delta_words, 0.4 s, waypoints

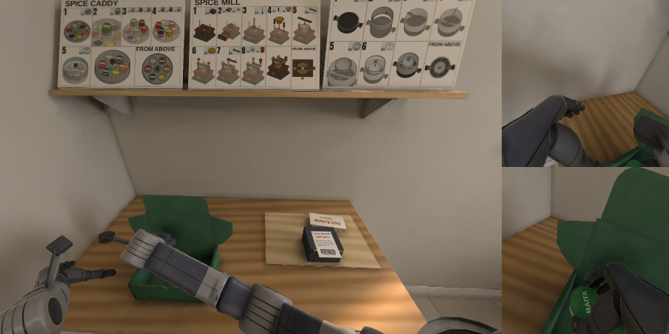R -321 561 413, -34 94 2, 5 0 100, 47, tips 15 14 124, 21 76 125, 4 77 126, -13 70 122, -28 72 109. L -404 459 302, 11 70 71, 99 0 -15, 96, tips 15 12 123, 21 -106 124, 4 -106 125, -13 -107 122, -28 -104 102. Base. Camera 673, 0 48 88, 100 0 0

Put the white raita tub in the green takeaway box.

R left 1 down 62 tipaway 0 close 14t501515498i500492499m500493499r500500500l500500500 L right 0 tipaway 0 B500500500
